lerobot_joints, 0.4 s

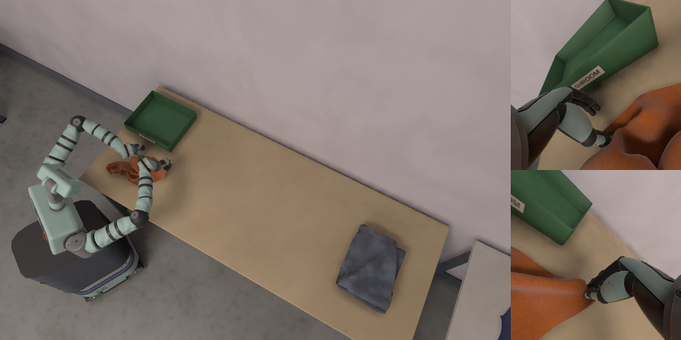R joints 119 41 -84 80 94 -78 84, 680 -10 881, 0 0 -100, 99 17 0, 0, tips 14 32 106, 18 44 106, 3 43 106. L joints 120 61 -98 105 107 -107 154, 604 196 820, -3 -4 -100, -65 -76 5, 40, tips 13 -13 104, 18 -66 105, 4 -66 105. Torso joints 92. Base. Camera 572 -1040 2741, 26 36 -90, 83 -55 2
{"right_j1.pos": 119.2, "right_j2.pos": 41.5, "right_j3.pos": -83.9, "right_j4.pos": 80.3, "right_j5.pos": 94.4, "right_j6.pos": -78.5, "right_j7.pos": 84.0, "right_grip.pos": 0, "right_thumb_x.pos": 14.4, "right_thumb_y.pos": 32.2, "right_thumb_z.pos": 105.5, "right_index_x.pos": 17.6, "right_index_y.pos": 43.7, "right_index_z.pos": 106.0, "right_middle_x.pos": 3.4, "right_middle_y.pos": 43.2, "right_middle_z.pos": 105.9, "left_j1.pos": 120.2, "left_j2.pos": 60.6, "left_j3.pos": -98.3, "left_j4.pos": 104.6, "left_j5.pos": 107.4, "left_j6.pos": -107.1, "left_j7.pos": 154.3, "left_grip.pos": 50, "left_thumb_x.pos": 12.7, "left_thumb_y.pos": -13.0, "left_thumb_z.pos": 104.3, "left_index_x.pos": 18.1, "left_index_y.pos": -65.8, "left_index_z.pos": 105.1, "left_middle_x.pos": 3.8, "left_middle_y.pos": -65.7, "left_middle_z.pos": 105.4, "t1.pos": 91.6, "forward.pos": 0.0, "left.pos": 0.0, "turn_left.pos": 0.0}

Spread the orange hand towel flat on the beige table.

{"right_j1.pos": 119.2, "right_j2.pos": 41.5, "right_j3.pos": -83.8, "right_j4.pos": 80.3, "right_j5.pos": 94.4, "right_j6.pos": -78.4, "right_j7.pos": 83.9, "right_grip.pos": 0, "right_thumb_x.pos": 16.5, "right_thumb_y.pos": 67.1, "right_thumb_z.pos": 86.9, "right_index_x.pos": 15.6, "right_index_y.pos": 21.0, "right_index_z.pos": 94.0, "right_middle_x.pos": 4.3, "right_middle_y.pos": 31.2, "right_middle_z.pos": 98.9, "left_j1.pos": 120.8, "left_j2.pos": 60.1, "left_j3.pos": -98.6, "left_j4.pos": 105.9, "left_j5.pos": 108.2, "left_j6.pos": -107.6, "left_j7.pos": 156.2, "left_grip.pos": 50, "left_thumb_x.pos": 12.8, "left_thumb_y.pos": -12.8, "left_thumb_z.pos": 104.3, "left_index_x.pos": 18.0, "left_index_y.pos": -65.5, "left_index_z.pos": 105.1, "left_middle_x.pos": 3.7, "left_middle_y.pos": -65.6, "left_middle_z.pos": 105.4, "t1.pos": 91.7, "forward.pos": -0.1, "left.pos": 0.2, "turn_left.pos": 0.0}
